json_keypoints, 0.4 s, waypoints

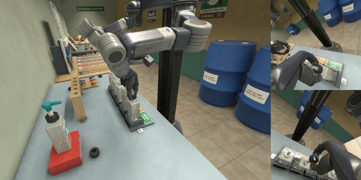R 423 19 1008, 0 0 -100, -93 37 0, 27, tips 15 27 124, 23 69 125, 6 68 125, -10 43 56, -22 42 51. L 491 278 957, 0 0 -100, 80 60 0, 35, tips 15 -22 124, 24 -73 126, 6 -70 125, -10 -43 56, -22 -41 51. Base. Camera 759 663 1222, -53 -71 -46, -79 62 -5
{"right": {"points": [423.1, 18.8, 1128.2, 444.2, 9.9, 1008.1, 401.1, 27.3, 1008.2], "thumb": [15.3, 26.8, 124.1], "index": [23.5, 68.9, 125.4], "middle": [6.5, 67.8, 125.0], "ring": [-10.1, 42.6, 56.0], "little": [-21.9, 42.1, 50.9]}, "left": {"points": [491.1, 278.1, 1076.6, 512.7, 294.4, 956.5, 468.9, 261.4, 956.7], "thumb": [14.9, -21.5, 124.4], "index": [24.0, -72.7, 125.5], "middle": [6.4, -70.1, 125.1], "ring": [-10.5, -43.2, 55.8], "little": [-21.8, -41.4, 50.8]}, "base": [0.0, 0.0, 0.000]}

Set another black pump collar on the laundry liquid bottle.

{"right": {"points": [424.1, 17.2, 1125.0, 438.5, 10.9, 1005.0, 408.9, 23.0, 1005.1], "thumb": [16.9, 42.1, 120.1], "index": [22.3, 60.3, 123.4], "middle": [6.3, 61.1, 122.9], "ring": [-10.2, 42.8, 55.7], "little": [-21.3, 41.3, 51.2]}, "left": {"points": [491.1, 278.1, 1075.7, 512.9, 298.4, 955.6, 468.5, 257.3, 955.8], "thumb": [14.9, -19.3, 124.4], "index": [24.0, -74.2, 125.5], "middle": [6.4, -74.0, 125.0], "ring": [-10.4, -40.7, 63.0], "little": [-21.5, -39.7, 56.7]}, "base": [-0.1, 0.2, 0.000]}
